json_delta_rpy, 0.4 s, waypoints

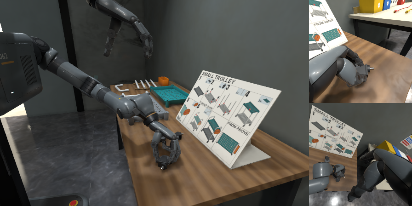R 501 -152 382, -1 0 -100, 97 -26 -1, 96, tips 17 -13 122, 29 106 123, 6 107 125, -18 107 121. L 608 -181 24, -16 -48 -86, -95 32 0, 23, tips 17 -26 123, 25 -61 124, 6 -70 124, -13 -41 61. Base. Camera 502 -655 413, 14 93 -35, 99 -15 0

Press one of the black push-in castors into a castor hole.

{"right": {"position": {"x": 0.1, "y": -0.1, "z": 0.0}}, "left": {"position": {"x": 1.4, "y": 0.4, "z": 51.4}, "grip": 0.09, "thumb": {"thumb_x": 3.0, "thumb_y": -24.8, "thumb_z": -7.9}, "index": {"index_x": -1.0, "index_y": 10.4, "index_z": -3.0}, "middle": {"middle_x": 0.0, "middle_y": 14.4, "middle_z": -5.0}, "ring": {"ring_x": 0.0, "ring_y": -1.0, "ring_z": -3.9}}}
